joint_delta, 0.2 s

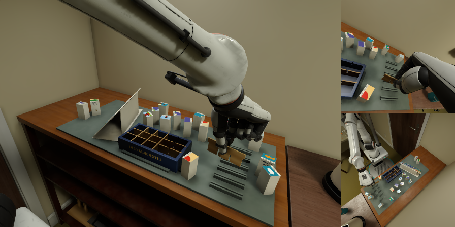R joints 33 -8 127 17 27 -40, 519 -230 129, 7 -2 -100, 94 -32 8, 0, tips 22 57 176, 24 75 178, 9 63 90, -14 59 81, -31 59 73. Torso joints 412. Base. Camera 80 -277 436, 79 40 -46, 47 -88 5

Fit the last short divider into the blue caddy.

R456476505331497740500t501514495i502486494m500501498r500502498l500501499 B500500500
